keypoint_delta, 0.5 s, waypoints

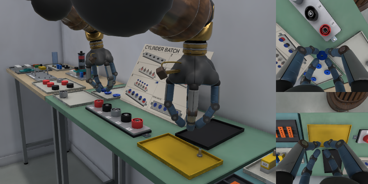R 143 257 660, 0 100 0, 16 0 99, 23, tips 0 -21 179, 21 0 178, 0 21 178, -21 0 179. L -151 291 1163, 15 99 0, -77 12 -62, 36, tips 0 28 178, 28 0 178, 0 -28 178, -28 0 178. Base. Camera 371, 0 26 97, 100 -1 0

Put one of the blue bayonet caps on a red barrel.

R500500500502500505499500496i500500500m500499500r500500500 L477512421538495495488501499t500499500i498500499m500503499r502500500 B500500500
